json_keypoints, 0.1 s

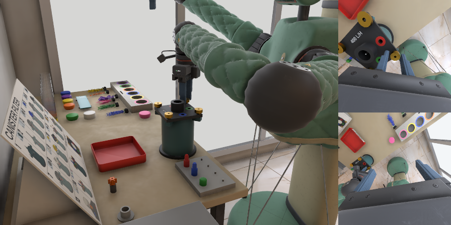R 609 -123 458, 0 0 -100, -9 -100 0, 110. L 520 143 166, 0 0 -100, -57 -82 0, 32. Base. Camera 674 1056 481, -10 -92 -37, -99 11 -1
{"right": {"points": [608.3, -123.5, 578.4, 614.1, -58.2, 458.6, 603.0, -187.8, 458.1]}, "left": {"points": [519.8, 142.6, 286.3, 505.2, 121.5, 166.2, 534.9, 163.8, 166.3]}, "base": [0.0, 0.0, 0.000]}

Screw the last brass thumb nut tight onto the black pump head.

{"right": {"points": [608.5, -123.4, 578.1, 614.4, -58.2, 458.4, 603.3, -187.7, 457.9]}, "left": {"points": [520.0, 142.1, 286.4, 516.8, 116.6, 166.4, 523.2, 167.9, 166.4]}}
